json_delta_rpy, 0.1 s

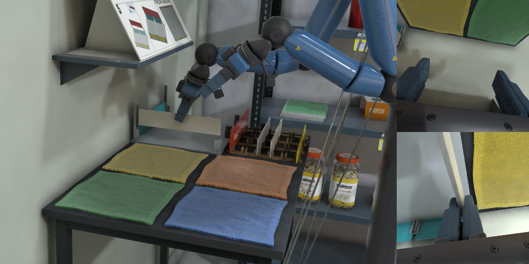R 563 -23 927, 34 0 -94, -2 100 0, 8. L 404 250 1097, 71 0 -71, 0 100 1, 94. Base. Camera 83 1574 1395, 24 -92 -30, -96 -27 6

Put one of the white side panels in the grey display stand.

{"right": {"position": {"x": 0.0, "y": 0.5, "z": -0.7}, "grip": 0.07}}
